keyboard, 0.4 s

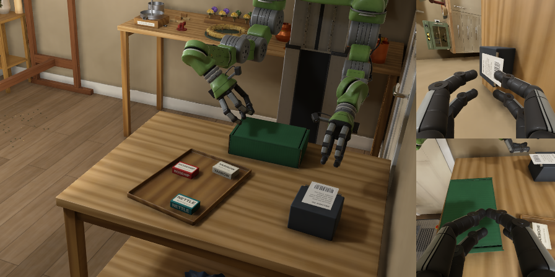R 157 666 1460, 69 67 -29, -38 0 -92, 0, tips 18 -6 148, 18 7 148, -18 38 147, -18 -4 147. L 374 666 1191, -36 47 -80, 19 88 43, 26, tips 18 21 147, 18 -21 146, -18 -21 146, -18 21 146. Base. Camera 808, 2 46 89, 100 -5 0

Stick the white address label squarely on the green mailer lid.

R> d64 f12 w35 k1 e2 l2 middle 0 -6 0 L> a6 f56 s17 k13 j6
